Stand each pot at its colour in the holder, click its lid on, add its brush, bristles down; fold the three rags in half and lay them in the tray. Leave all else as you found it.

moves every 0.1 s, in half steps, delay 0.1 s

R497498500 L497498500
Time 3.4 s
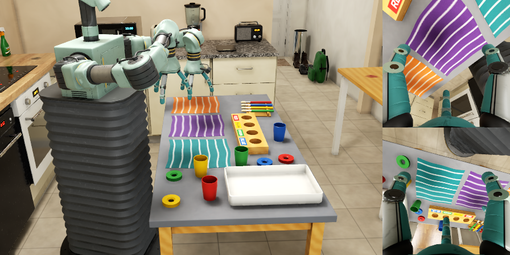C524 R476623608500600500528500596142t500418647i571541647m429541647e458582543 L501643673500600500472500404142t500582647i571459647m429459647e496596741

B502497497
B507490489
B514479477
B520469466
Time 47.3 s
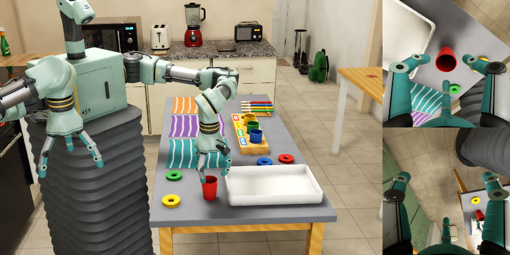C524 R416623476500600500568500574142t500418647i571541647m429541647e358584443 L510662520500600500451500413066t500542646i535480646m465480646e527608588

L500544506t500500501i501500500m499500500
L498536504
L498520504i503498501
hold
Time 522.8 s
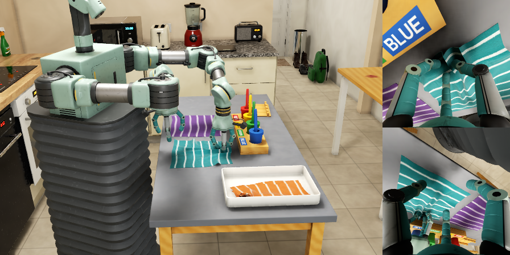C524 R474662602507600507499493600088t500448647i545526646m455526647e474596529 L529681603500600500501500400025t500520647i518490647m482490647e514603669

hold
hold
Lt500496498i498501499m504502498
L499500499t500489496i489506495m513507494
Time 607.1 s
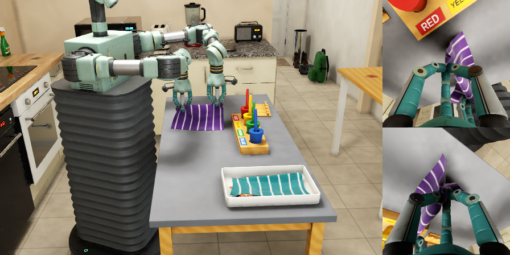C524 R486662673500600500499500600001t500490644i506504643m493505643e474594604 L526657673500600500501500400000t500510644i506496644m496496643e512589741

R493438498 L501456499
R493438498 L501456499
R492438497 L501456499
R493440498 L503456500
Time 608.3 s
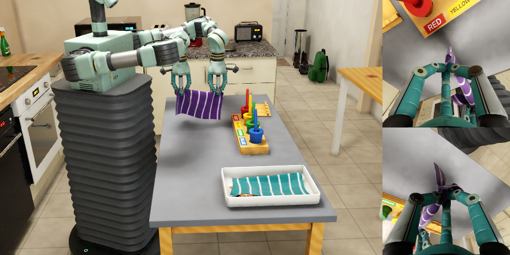C524 R485644672500600500499500600001t500490644i506504643m493505644e473581603 L527644672500600500501500400000t500510644i506496644m496496643e511582741

hold
hold
hold
hold
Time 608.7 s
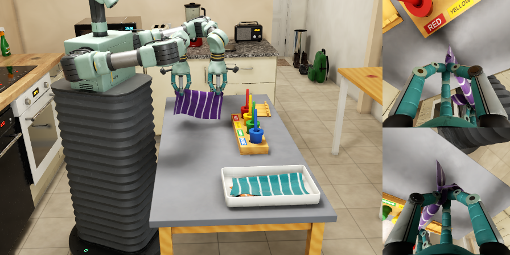C524 R485644672500600500499500600001t500490644i506504643m493505644e473581603 L527644673500600500501500400000t500510644i506496644m496496643e511581741

hold
B500499500
B503494500
B507486500
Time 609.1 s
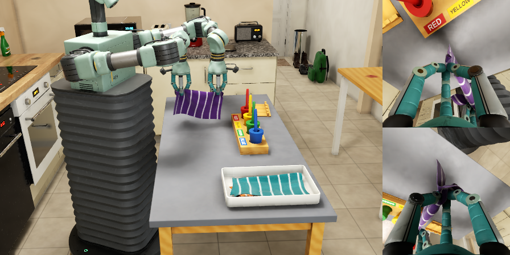C524 R485644672500600500499500600001t500490644i506504643m493505644e473581602 L527644672500600500501500400000t500510644i506496644m496496643e511581740

B511477500
B514468500
B518460500
B522453500
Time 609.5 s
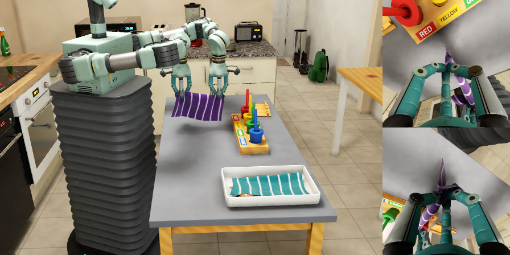C524 R486644658500600500499500600001t500490644i506504643m493505644e474581588 L528644658500600500501500400000t500510644i506496644m496496643e512581726

B525447499
R496500501 B527442499
B528439500
B529436500
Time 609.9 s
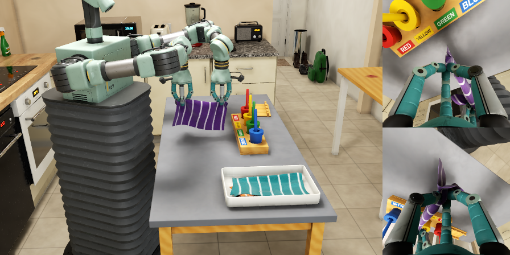C524 R487644632500600500499500600001t500490644i506504643m493505644e475581563 L529644632500600500501500400000t500510644i506496644m496496643e514581700

B530435500
B530435500
B529437499
B528439499
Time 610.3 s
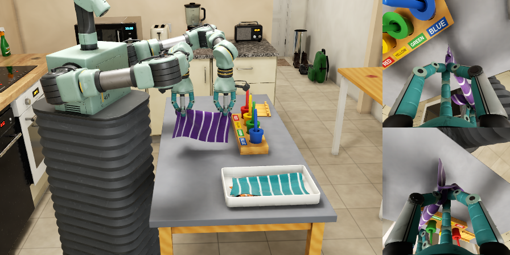C524 R489644602500600500499500600001t500490644i506504643m493505644e476581533 L531644602500600500501500400000t500510644i506496644m496496643e515581671

B526443500
B524449500
B521456500
B518463500
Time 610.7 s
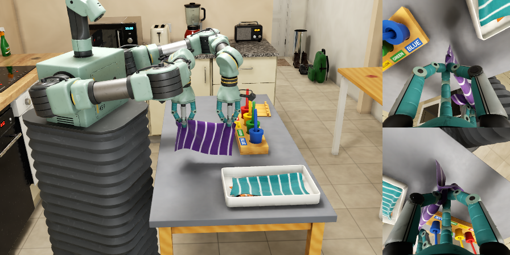C524 R490644577500600500499500600001t500490644i506504643m493505644e478581509 L532644577500600500500500400000t500510644i506496644m496496643e516581647

B513470500
L500498506 B509479499
B505488500
hold
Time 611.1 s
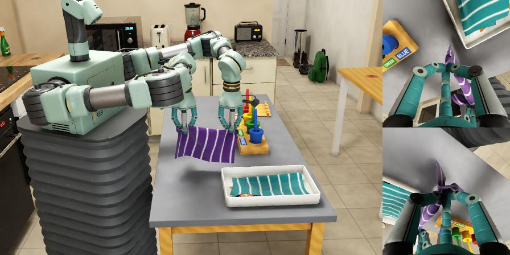C524 R490644567500600500499500600001t500490644i506504643m493505644e478581499 L532644567500600500500500400000t500510644i506496644m496496643e517581636

hold
hold
hold
hold
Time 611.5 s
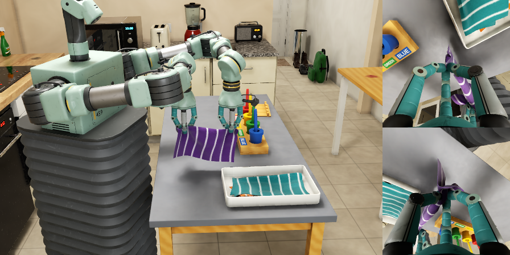C524 R490644568500600500499500600001t500490644i506504643m493505644e478581499 L532644568500600500501500400000t500510644i506496644m496496643e517581636

hold
hold
hold
hold
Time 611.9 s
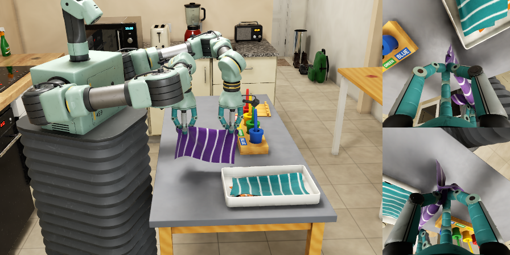C524 R490644567500600500499500600001t500490644i506504643m493505644e478581499 L532644567500600500500500400000t500510644i506496644m496496643e517581636

hold
hold
hold
R497498497 L496496498500500500500
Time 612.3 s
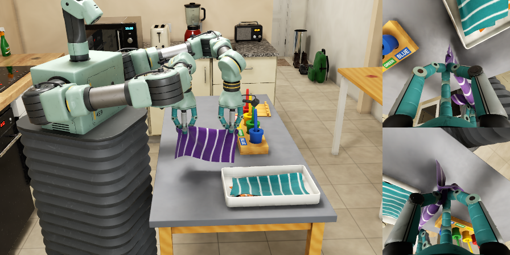C524 R490644568500600500499500600001t500490644i506504643m493505644e478581499 L532644568500600500501500400000t500510644i506496644m496496643e517581636

hold
hold
hold
hold
hold
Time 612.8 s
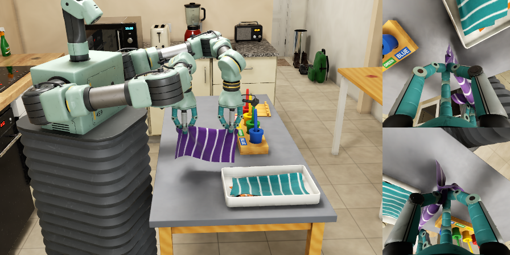C524 R490644568500600500499500600001t500490644i506504643m493505644e478581499 L532644568499600500500500400000t500510644i506496644m496496643e517581636

L499500499
hold
R500498500501500499500 L503500500
R510498499504500499500 L513498499502500496500
R527498500509500498500 L530498500503500492500
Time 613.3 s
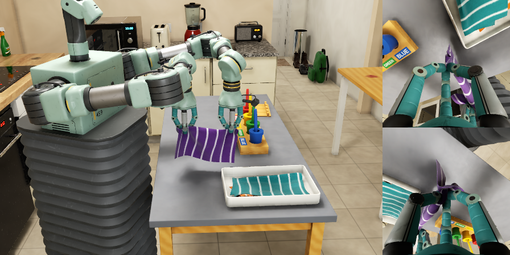C524 R491644568500600501499499600001t500490644i506504643m493505644e478582498 L532644568500600500500500400000t500510644i506496644m496496643e517581636

R551500500516502497500 L551498500505500487500
R572500499522502494500 L572498499505500485500
R591500502529502493500 L589498500505500482500
R599498502532502490500 L599498502507500478500
